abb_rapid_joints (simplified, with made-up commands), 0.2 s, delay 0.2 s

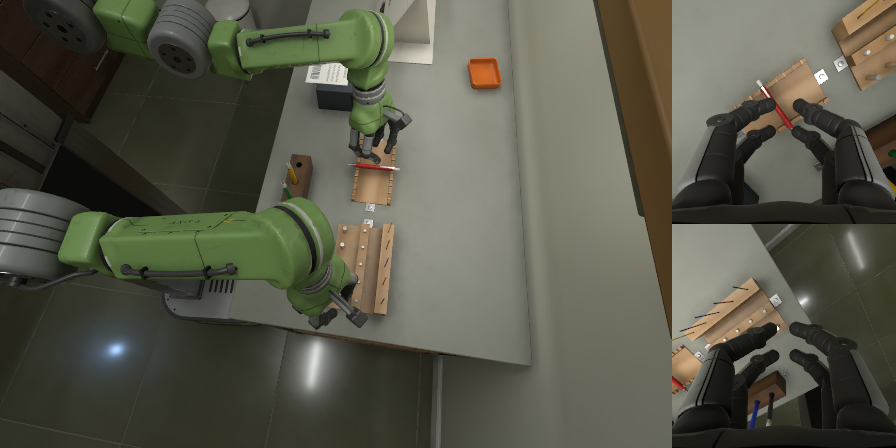R joints 0 -24 95 31 136 118 -92, 520 -218 163, 11 -8 -99, -62 -79 0, 12, tips 18 -15 146, 18 14 147, -18 14 147, -18 -14 147. L joints -5 3 59 39 43 -111 91, 599 124 113, 15 -13 -98, -65 -76 0, 18, tips 18 17 146, 18 -17 146, -18 -17 147, -18 17 147. Torso joints 772. Base. Camera 561 -296 716, -7 37 -93, 100 6 -5
T_ROB_R: MoveAbsJ [0.0,-23.7,95.0,30.8,135.8,117.5,-92.0], v10, fine, tool0;
T_ROB_R: g_MoveTo 12.4;
T_ROB_R: Set_thumb [18.4,-14.6,146.1];
T_ROB_R: Set_index [18.4,13.8,146.6];
T_ROB_R: Set_middle [-18.4,14.0,146.8];
T_ROB_R: Set_ring [-18.4,-14.0,146.8];
T_ROB_L: MoveAbsJ [-4.8,2.9,58.7,38.7,42.8,-110.7,90.6], v10, fine, tool0;
T_ROB_L: g_MoveTo 17.9;
T_ROB_L: Set_thumb [18.3,16.9,146.3];
T_ROB_L: Set_index [18.4,-16.9,146.3];
T_ROB_L: Set_middle [-18.4,-17.4,146.8];
T_ROB_L: Set_ring [-18.4,17.4,146.9];
Set_torso [772.0];
Set_base [0.0,0.0,0.0];

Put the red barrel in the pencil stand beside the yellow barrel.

T_ROB_R: MoveAbsJ [0.0,-24.0,96.1,30.1,135.7,117.7,-92.1], v30, fine, tool0;
T_ROB_R: g_MoveTo 12.6;
T_ROB_R: Set_thumb [18.4,-14.5,146.1];
T_ROB_R: Set_index [18.4,14.2,146.9];
T_ROB_R: Set_middle [-18.4,13.7,146.9];
T_ROB_R: Set_ring [-18.4,-13.7,146.9];
T_ROB_L: MoveAbsJ [-6.7,20.1,47.1,22.2,34.7,-108.0,114.3], v400, fine, tool0;
T_ROB_L: g_MoveTo 18.0;
T_ROB_L: Set_thumb [18.3,17.1,146.3];
T_ROB_L: Set_index [18.4,-17.5,146.1];
T_ROB_L: Set_middle [-18.4,-17.9,146.7];
T_ROB_L: Set_ring [-18.4,17.6,146.8];
Set_torso [768.6];
Set_base [0.1,0.1,0.0];
